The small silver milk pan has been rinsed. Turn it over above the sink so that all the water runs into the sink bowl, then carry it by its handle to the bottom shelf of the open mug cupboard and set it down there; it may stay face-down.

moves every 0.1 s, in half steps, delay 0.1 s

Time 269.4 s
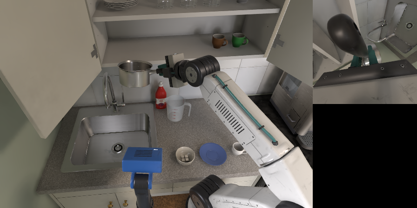C542 R503599417451542576517591461019

R508462536522504498500
R508466546518504498500
R508474558514506498500
R508480568512510498500
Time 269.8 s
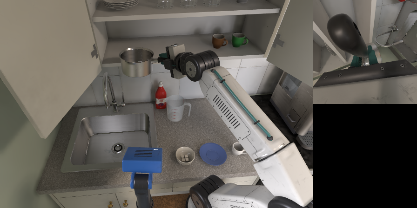C542 R505591427454532583520595474019

R509488578508512500500
R509494584504510502500
R509500588502510502500
R509502588502510502500
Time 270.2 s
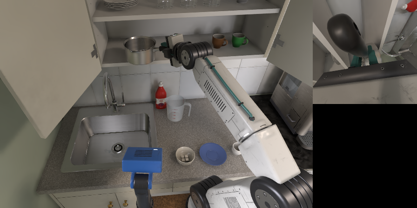C542 R507588446461529587520595477019

R509506586502510502500
R511508582500508502500
R510508576500508502500
R508508568502506502500
